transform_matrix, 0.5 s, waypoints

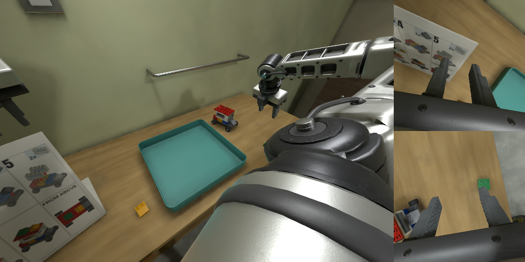R 186 -644 930, -12 -40 -91, -95 30 -1, 55. L 522 13 1079, 39 6 -92, 14 -99 0, 30. Base. Head -50 40. Camera 94 -65 1244, 49 -58 -64, -76 -64 0
right matrix: -0.278 -0.953 -0.120 0.186 -0.867 0.303 -0.397 -0.644 0.414 -0.007 -0.910 0.930; gripper: 0.055
left matrix: 0.908 0.137 0.395 0.522 0.125 -0.991 0.058 0.013 0.399 -0.004 -0.917 1.079; gripper: 0.030
base: 0.000 0.000 0.000
head: -0.870 0.701

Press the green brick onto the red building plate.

right matrix: -0.366 -0.912 -0.186 0.134 -0.815 0.411 -0.408 -0.640 0.449 0.002 -0.894 0.813
left matrix: 0.909 0.138 0.394 0.522 0.125 -0.990 0.059 0.013 0.399 -0.004 -0.917 1.078
